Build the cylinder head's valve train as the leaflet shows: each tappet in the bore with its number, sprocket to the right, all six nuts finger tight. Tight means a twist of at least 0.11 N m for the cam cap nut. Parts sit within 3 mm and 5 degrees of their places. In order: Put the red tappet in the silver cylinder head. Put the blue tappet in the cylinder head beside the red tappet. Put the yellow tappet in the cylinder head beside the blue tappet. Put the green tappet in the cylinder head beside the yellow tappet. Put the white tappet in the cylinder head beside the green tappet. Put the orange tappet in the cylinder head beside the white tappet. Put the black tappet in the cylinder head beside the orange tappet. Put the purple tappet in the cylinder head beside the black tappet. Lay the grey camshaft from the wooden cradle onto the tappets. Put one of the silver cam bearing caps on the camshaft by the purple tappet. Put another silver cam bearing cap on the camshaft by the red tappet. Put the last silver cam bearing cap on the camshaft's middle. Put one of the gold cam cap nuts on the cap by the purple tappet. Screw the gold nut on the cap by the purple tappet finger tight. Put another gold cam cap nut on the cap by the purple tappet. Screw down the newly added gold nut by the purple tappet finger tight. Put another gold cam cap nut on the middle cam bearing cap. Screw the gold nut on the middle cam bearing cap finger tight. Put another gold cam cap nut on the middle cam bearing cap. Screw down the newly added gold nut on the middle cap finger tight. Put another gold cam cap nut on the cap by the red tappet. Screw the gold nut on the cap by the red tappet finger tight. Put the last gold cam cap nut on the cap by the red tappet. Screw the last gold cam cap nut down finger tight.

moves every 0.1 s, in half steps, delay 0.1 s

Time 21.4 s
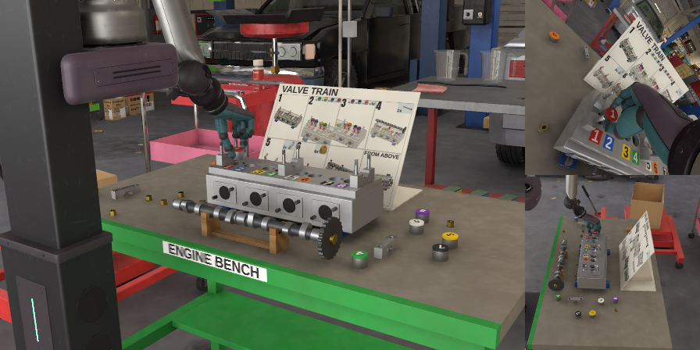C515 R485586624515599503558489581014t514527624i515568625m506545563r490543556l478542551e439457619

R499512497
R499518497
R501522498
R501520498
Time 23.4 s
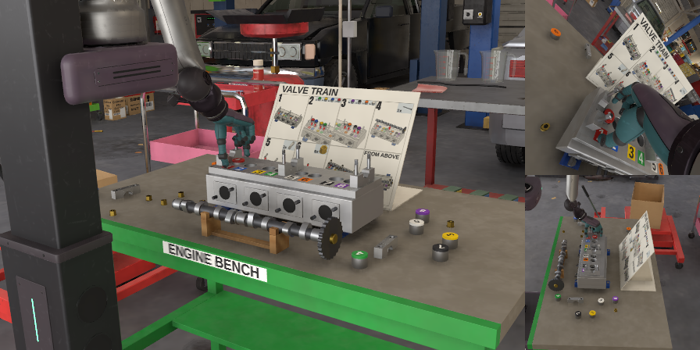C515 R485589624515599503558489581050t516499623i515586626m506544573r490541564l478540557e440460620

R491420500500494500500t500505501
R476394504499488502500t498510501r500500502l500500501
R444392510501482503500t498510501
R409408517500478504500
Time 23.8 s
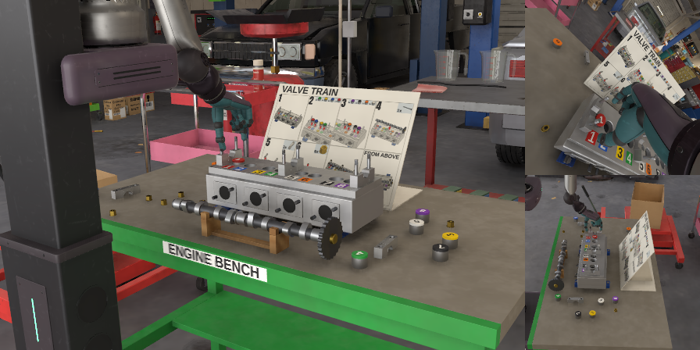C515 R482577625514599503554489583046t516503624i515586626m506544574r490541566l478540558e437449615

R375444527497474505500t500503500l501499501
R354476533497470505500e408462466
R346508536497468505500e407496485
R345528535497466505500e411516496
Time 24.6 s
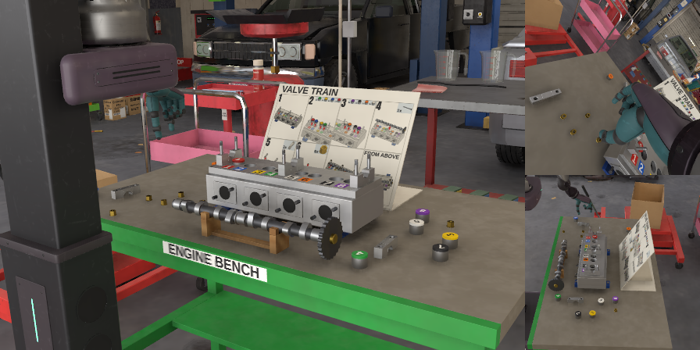C515 R437575636507600504523495597042t515508624i515586626m506544574r490541566l479539560e412439606

R355574531496464507500
R357578532496464507500
R360582531496466504500
R364586531496470504500
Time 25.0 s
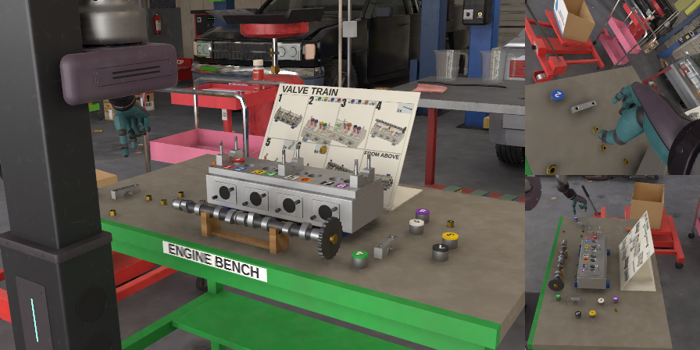C515 R412588642503600502502498600042t515508624i515586626m506544574r490541566l479539560e401449608

R373586526496474503500e438582503
R390582524498478504500e445582502
R419568516498484504500
R446550509499490502500
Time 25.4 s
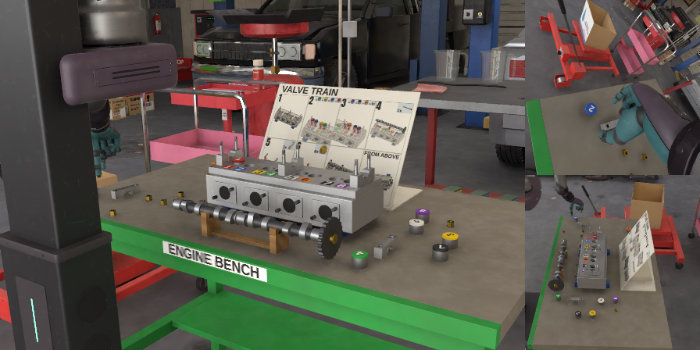C515 R392602647501600500487500599042t515508624i515586626m506544574r490541566l479539560e391462609

R473530505499494502500
R488514501
hold
hold
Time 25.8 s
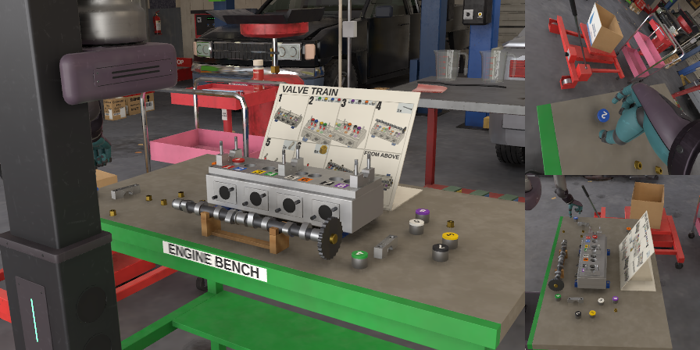C515 R387608648500600499484501599042t515508624i515586626m506544574r490541566l479539560e388469610

hold
R497512501t500505500i501494500
R496526503i501491500
R496536503i500496500
R497536501t500504500i500496500
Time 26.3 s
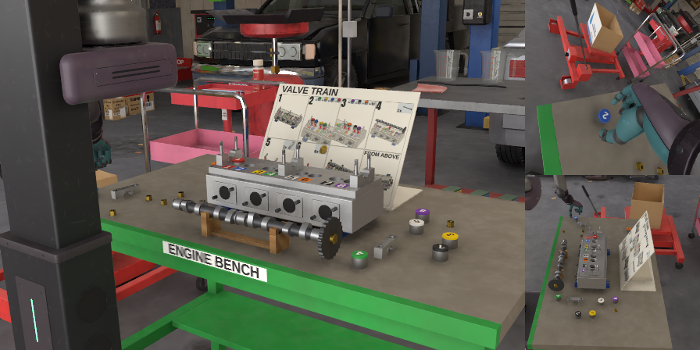C515 R386609648500600500484500599036t515511624i515581626m506544574r490541566l479539560e388471610

R498526499
R500516500t500503500
Ri500497499
Rt500507500i500492499m500500498r500500498l500500499
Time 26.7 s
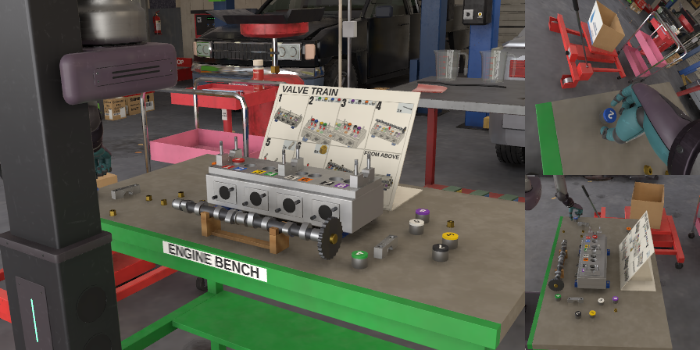C515 R386615649500600499484500599031t515515624i515577626m506544574r490541566l479539560e388476611

Rt500502500i500497500m500499500r500500499l500500499
Ri500502500m500500501l500500501
Rt500498500r500500501l500500501
hold
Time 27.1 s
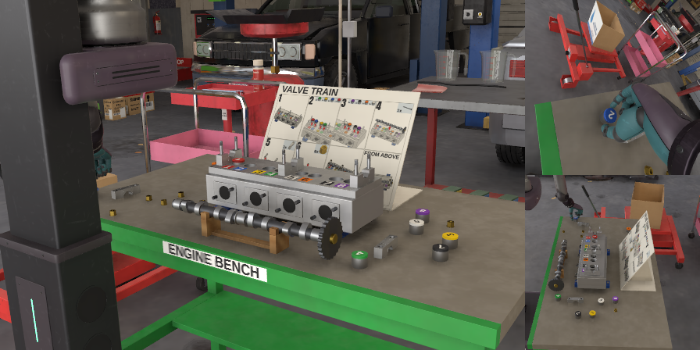C515 R386615649500600500484500599025t515518624i515573625m506543574r490541565l479539559e388476611

Rt500511500i500489500
R499500497t500504500i500496500m500500499l500500499
Rt500504500l501500500
Rt500504500i500495500
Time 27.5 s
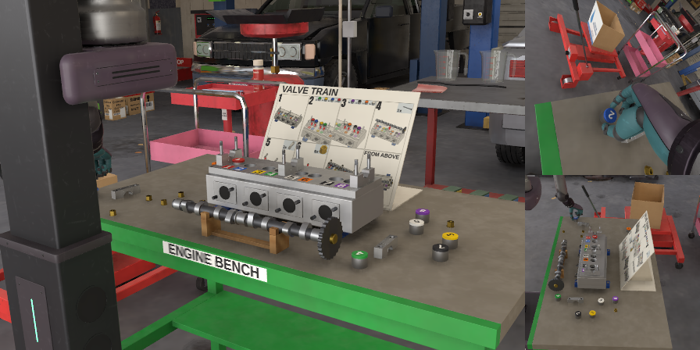C515 R386615649500600500484500599018t515524624i515570625m506544574r490541566l479539560e388476611

R501500498t500504500i500496500
Rt500504500m500500501
hold
Rt500506499i500494499m500500499r500500498l500500499
Rt501510497i501490497m500500497r500500497l500500497
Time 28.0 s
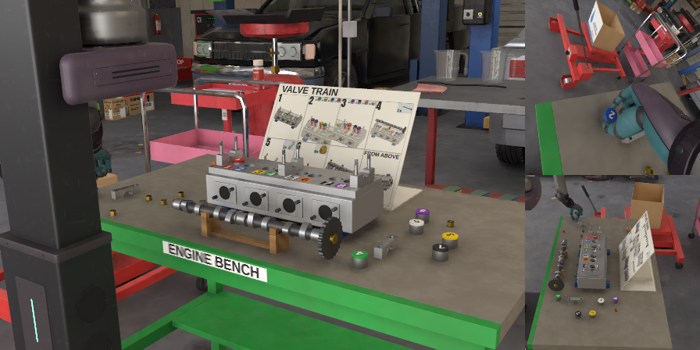C515 R386615649500600500484500599015t515526625i515568625m506544574r490541565l479539559e388476611

Rt501511497i501490497
R502488496t501511497i502489497m500500497r500500497l501500497
R502470496m500500497r500500497l501500497
R512444495502504501500i501489498m500500497
R531420491500508500500m500500497r500500497l500500498
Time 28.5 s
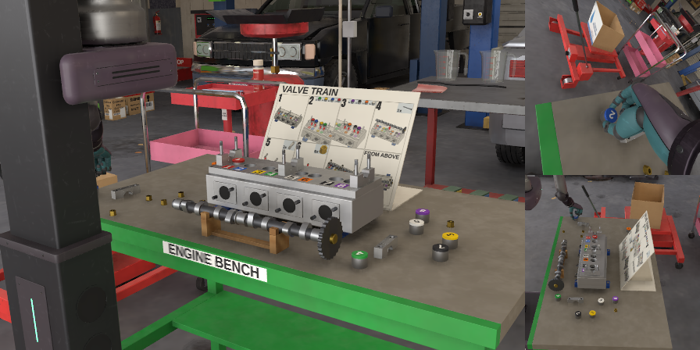C515 R386613648500600500484500599014t515526624i516567625m507544570r490540562l480539555e388475611

R560402483500514500500m500500497r500500497l500500498
R588392475500518500500
R589408473500518500500m500500497r500501497l500501498
R562442479
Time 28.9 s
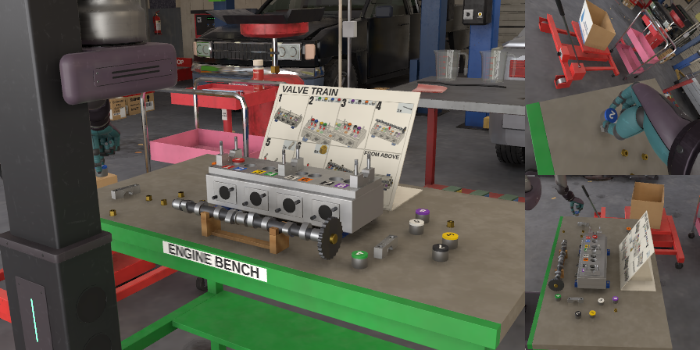C515 R396597646500600500492500600014t515526624i515567625m507544566r491540559l479539553e393461610

R528474489
Rt500511498m500501498r499501499l500501499
R501498498
hold
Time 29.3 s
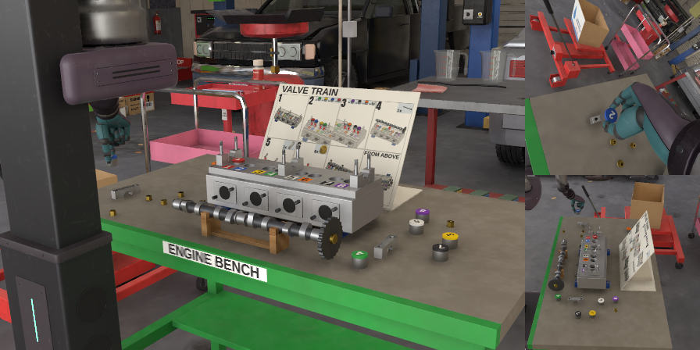C515 R401592644500600500495500600014t515526624i515567625m507544564r490541557l479541552e397454609

R504496497r500502499l500501499
R519486494500504500500e498490495
R538474487500508500500e510478494
R558460482500512500500e524466492
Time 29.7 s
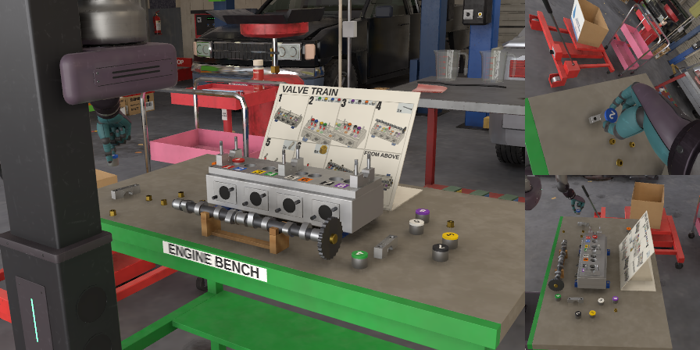C515 R403591644500600500496500600014t515526624i515567625m507545563r490543556l478542551e397453609

R574450476500516500500e541454494
R599438471500520500500
R622430465500526500500
R640428460500530500500
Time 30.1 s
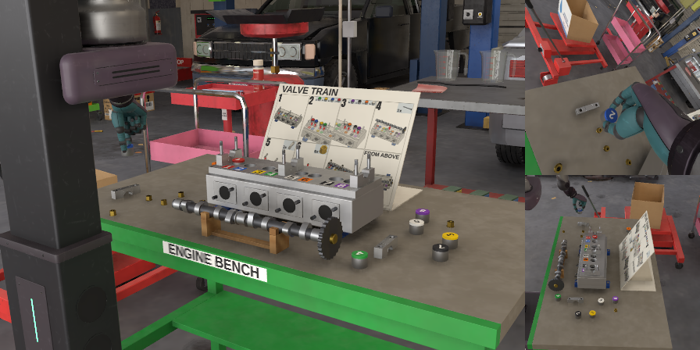C515 R415583641500600500506500600014t515526624i515567625m507545563r490543556l478542550e403446608

R647430456500532500500
R651436456501532498500
R652442455500532500500
R655450454500534500500
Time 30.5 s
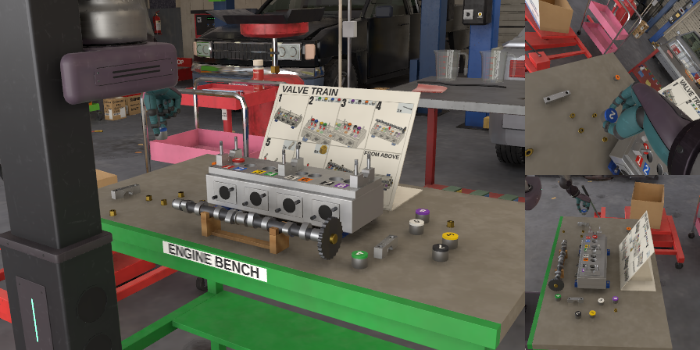C515 R440572634500600500524500597014t515526624i515567625m507545563r490543556l478542550e419435605

R657460453500532500500e602466475
R660474452500532500500e602480479
R662488453500530500500
R657514453500528500500
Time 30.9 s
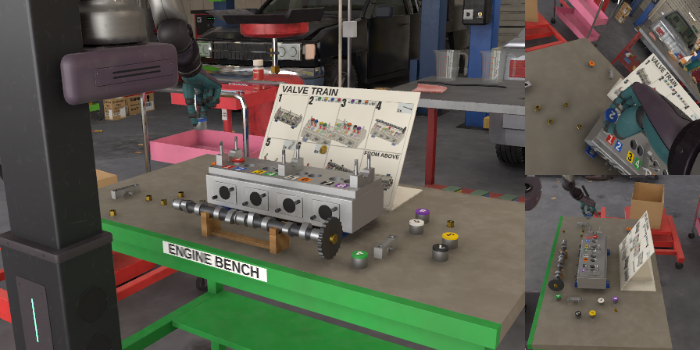C515 R466566627500600500541500591014t515526624i515567625m507545563r490543556l478542550e437429601

R647542456501526498500
R616572464499522497500
R582588474499518497500
R546582483500514500500
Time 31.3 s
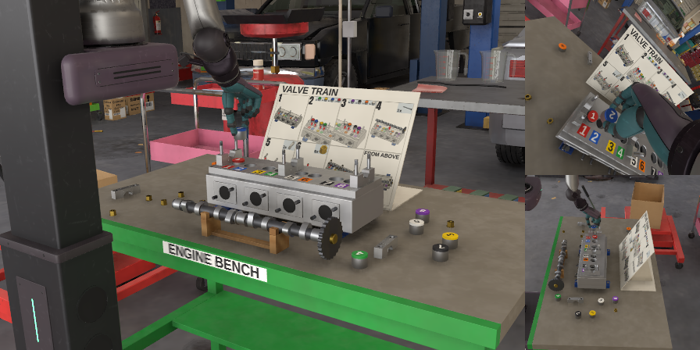C515 R489573621500600500554500584014t515526624i515567625m507545563r490543556l478542550e455435603

R522564491
R509538495
R502520496501502498500
hold
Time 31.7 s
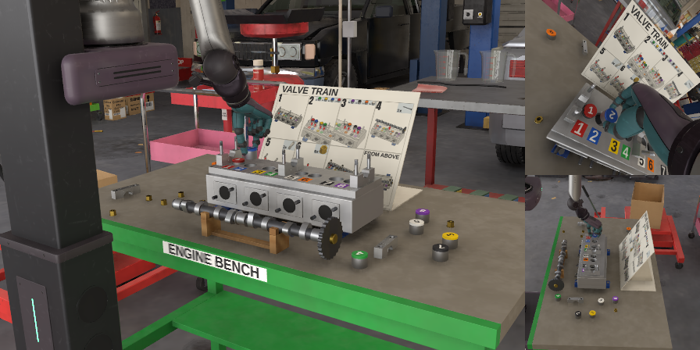C515 R493584619500600500558500582014t515526624i515567625m507545563r490543556l478542550e461447609

R499502497
hold
hold
R498506499
R496514498
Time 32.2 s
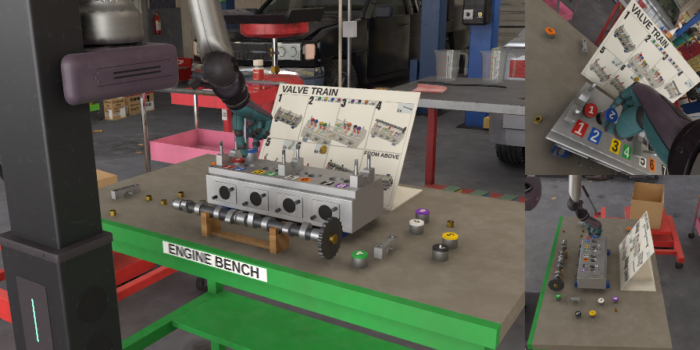C515 R493585619500600500558500581014t515526624i515567625m507545563r490543556l478542550e461449610

R495522497
R496524498e499528515
R499524497e500528513
R499520497e501524512
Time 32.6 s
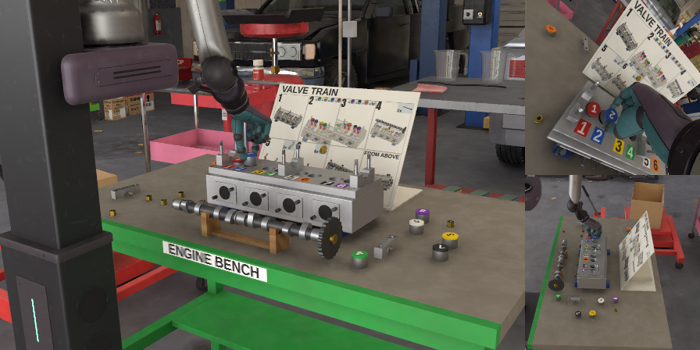C515 R492588619500600500558500581014t515526624i515567625m507545563r490543556l478542550e461452612

R500514496e501516507
Re501508503
hold
hold
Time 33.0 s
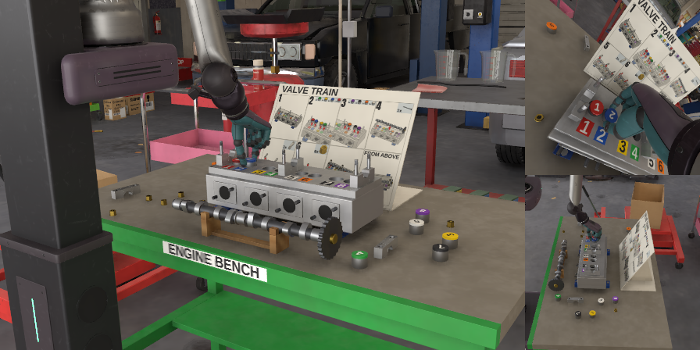C515 R492590619500600500558500581014t515526624i515567625m507545563r490543556l478542550e461455613

hold
R501498498t500508498i501491498
Rt500503499i501497499
R501496498t500499500i500501500
Rt500497500i500503500
Rt500495500i500505500
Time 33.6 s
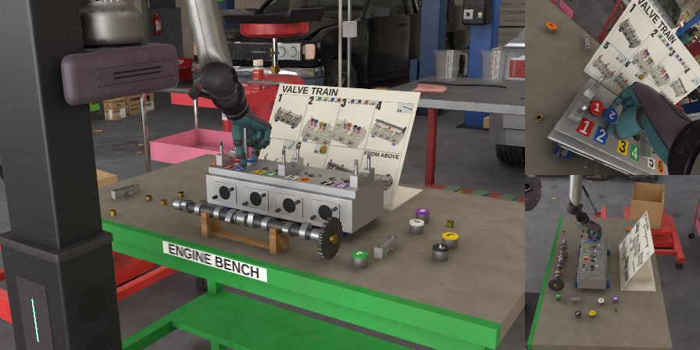C515 R492590619500600500558500581016t514525624i515568625m507545563r490543556l478542550e461455613

Rt500483500i500517500m500499505r500498504l500498504
Rm500498507r500499503l500499503
Rm500499509r500498507l501498506
Rr500499504l501499503
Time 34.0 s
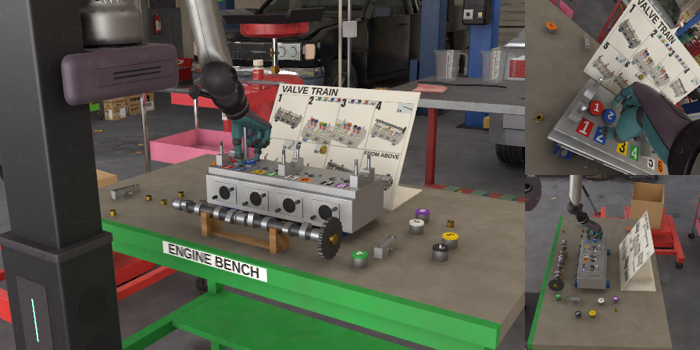C515 R492590619500600500558500581035t514512625i515582626m507544567r490542558l478540553e461455613

Rm500501504r500500504l500500502
R499496497r500500502l500500502
R499480497r500500502
R503460495r500500502
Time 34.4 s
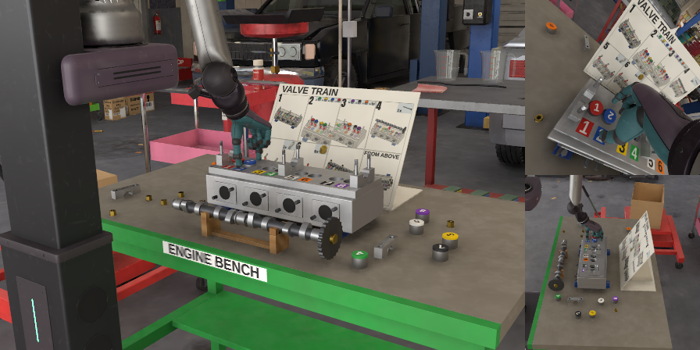C515 R492590619500600500558500581042t515508624i515586625m507544573r490541563l478540556e461455613

R515430487500504500500r500500502l500500502
R536410473500508500500r500499501
R569406451500514500500r500499501e529408427
R598416433499518502500e552420417
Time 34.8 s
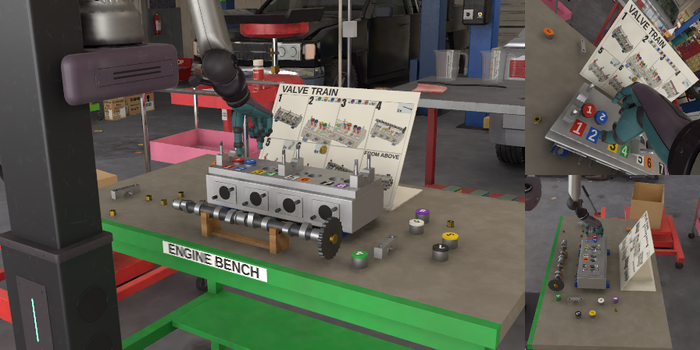C515 R494581618501600500560500580042t515507624i515586625m507544574r490541566l478539559e461445608

R620436416499522502500e571442415
R632452409500524500500e579460416
R635468404500526500500e582480420
R637478403500526500500e582492425
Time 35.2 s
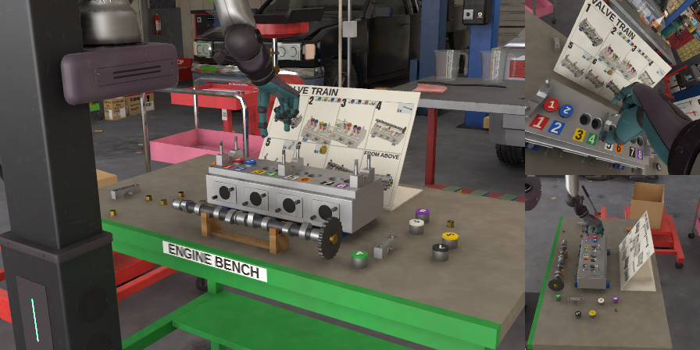C515 R512569606500600500568500573042t515507624i515586625m507544574r490540566l478539559e471434594

R637488403500528500500e579504430
R637496403500528500500e578514433
R637506403500530500500
R637512403501530498500
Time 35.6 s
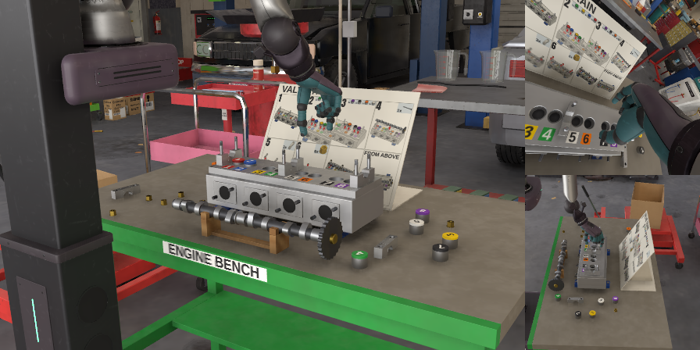C515 R534567591500600500579500562042t515507624i515586625m507544574r490540566l478540559e484433582

R635520404501530498500
R634528406501530498500
R633538407500530500500
R630548408500530500500e575572439
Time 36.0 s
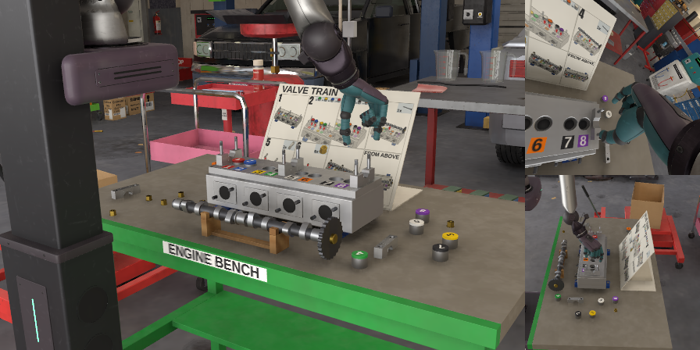C515 R557570575500600500588500547042t515508624i515586625m507544574r490540566l478540559e497439571

R627560411500528500500
R620572415499526497500
R611588421499526497500
R599604431499524497500
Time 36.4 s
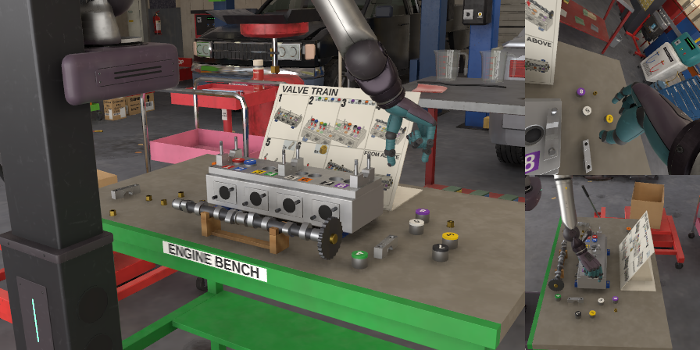C515 R579579560499600500595501532042t515508624i515586625m507544574r490540566l478540559e510452560

R578616445501522498500
R557618461501518498500
R532602476501512498500
R515576492499508497500
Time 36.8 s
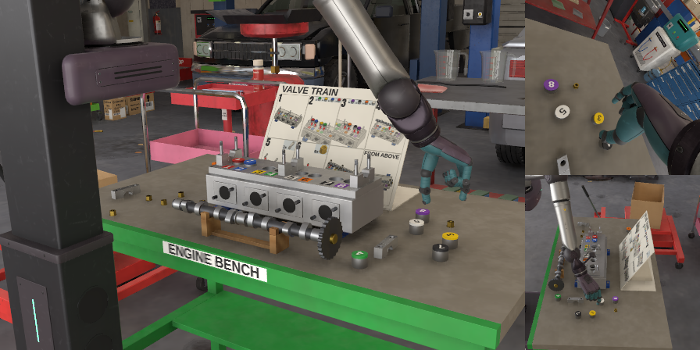C515 R593597550499600500598501520042t515508624i515586625m507544574r490540566l478540559e519472550

R505546498e502550514
Re499526515
hold
R497500501500500500500
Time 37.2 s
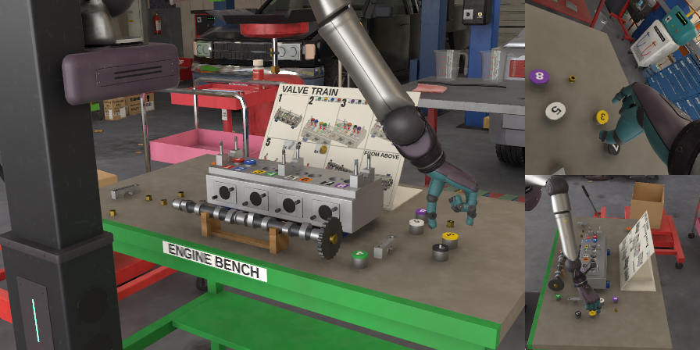C515 R596607548500600500599500516042t515508624i515586625m507544574r490540566l478540559e520483550

hold
hold
R498498499
hold
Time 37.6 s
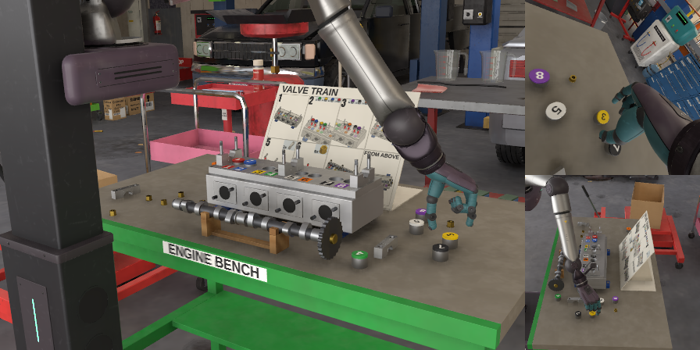C515 R596608548500600500599500516042t515508624i515586625m507544574r490540566l478540559e520483550

hold
R497512501t500509500i500495500
R499526502
R499536502t500504500
R500536500t500502500i500495500
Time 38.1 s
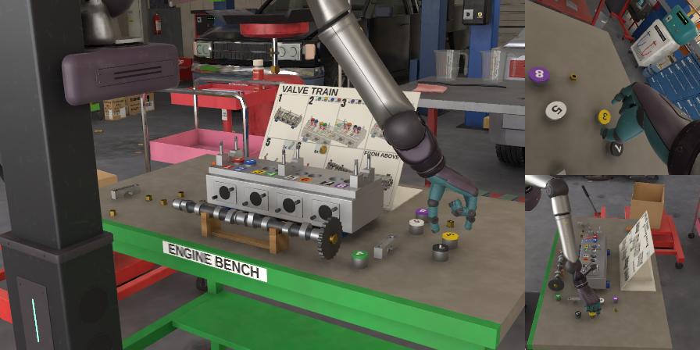C515 R596610549500600500599500516033t515515625i515581625m507544574r490540566l478540559e520485550

R500526500t501500500i500498500
R497516501t501506499i501493499m500500499r500500499l501500499
Rt500501500i500497500m500500501r499500500l501500500
R497500501t500506499i501492499m500500499r500500499l501500499
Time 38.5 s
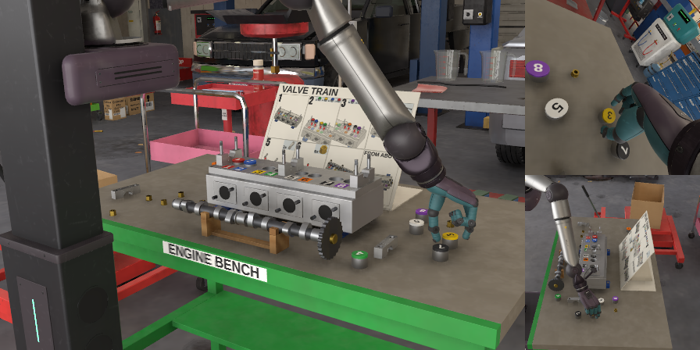C515 R596615549500600500599500516028t515517624i515576625m507544573r490540566l479539559e520490549

Rt500499500i500501500m500500501r500500501l500500501
R498498499i500502500
hold
hold
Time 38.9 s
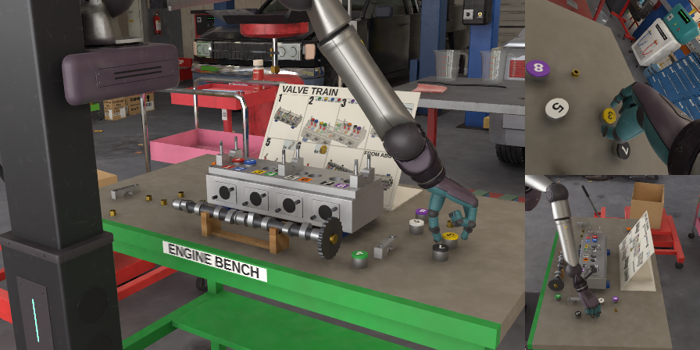C515 R596615549500600500599500516027t515518624i515576625m507544574r490540566l479539560e520490549

hold
hold
R495498502
hold
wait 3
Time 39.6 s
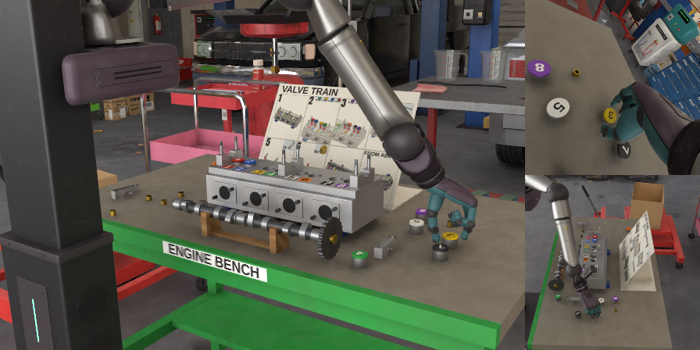C515 R596615549500600500599500516028t515517624i515576625m507544574r490540566l479539560e520490550

Rt500511500i500490500
Rt500512500i500489500
R497500501t500502500i500497500
Rt500505499i500496499m500500499r500500499l500500499
Rt500508498i501492498m500500497r500500497l500500497
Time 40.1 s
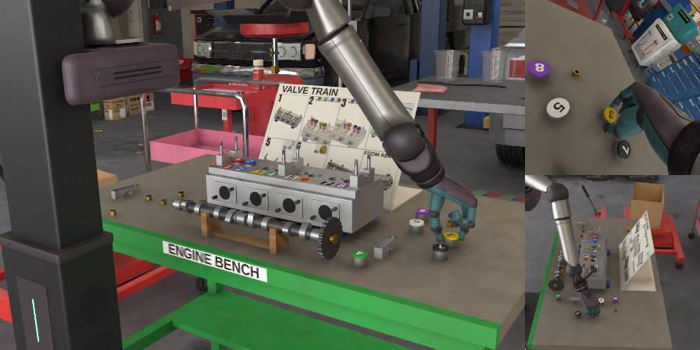C515 R596615549500600500599500516017t515524624i515569625m507544574r490540566l479539560e520490550

Rt501511498i501490498l501500497
Ri501491498m500500497r500500497
Ri501491498m500500497r500500497l501501498
Rt501509498m500500497l501500498
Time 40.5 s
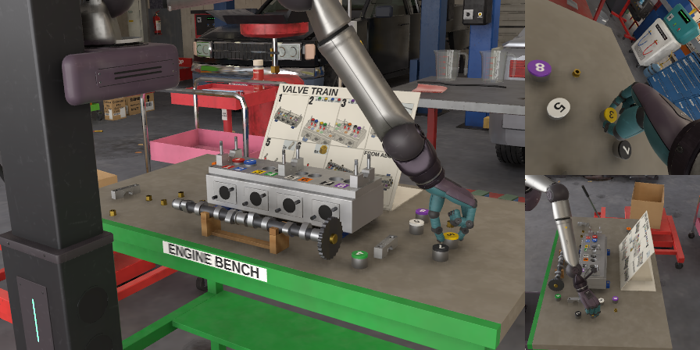C515 R596615549500600500599500516014t515526624i515567625m507544571r490540563l479540557e520491550

R496494498m500500497r500500497l500500498
R496478498m500500497r500500497l500500498
R496456500e499460506
R495424502500496500500m500500497r500501497l500501498e498432504
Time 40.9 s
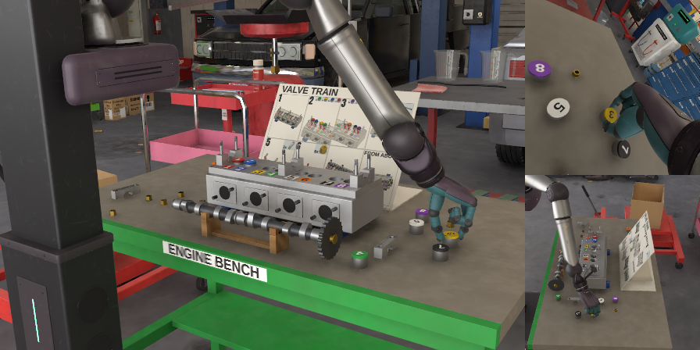C515 R596614549500600500599500516014t515526624i515567625m507544567r490540560l479540554e520490550

R490398506500490500500
R479372512500486500500m500500497l500501498
R469362518500482500500
R470394516m500501498r499501499
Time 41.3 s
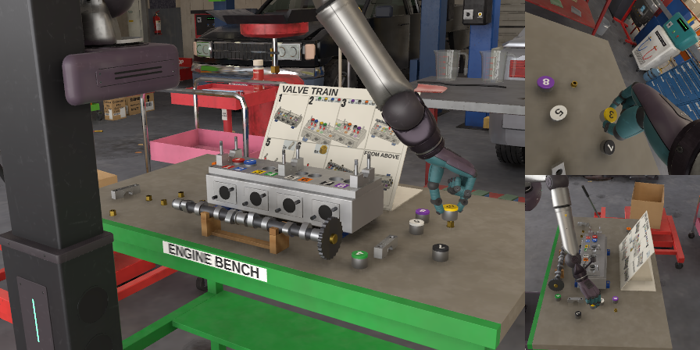C515 R594597550500600500598500521014t515526624i515567625m507544564r490541557l478541552e519476551

R479440512
hold
Rr500501499l500501499
R496498498
